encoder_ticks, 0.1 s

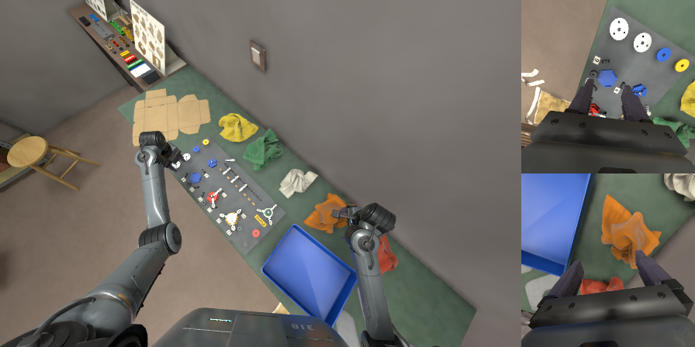R joints -19 15 -2 125 43 -110 56, 300 -330 203, 0 0 -100, 100 0 0, 94. L joints 23 8 22 72 -14 -96 -126, 534 424 165, 0 0 -100, 89 -47 0, 51. Torso joints 622. Base. Camera 216 4 929, 36 2 -93, 7 -100 0
1828,2218,2026,3473,2534,797,2687,94,2304,2134,2294,2872,1883,951,613,51,622,0,0,2048

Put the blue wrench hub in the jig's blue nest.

1828,2218,2027,3473,2534,797,2686,94,2304,2133,2294,2872,1883,951,613,51,622,0,1,2021
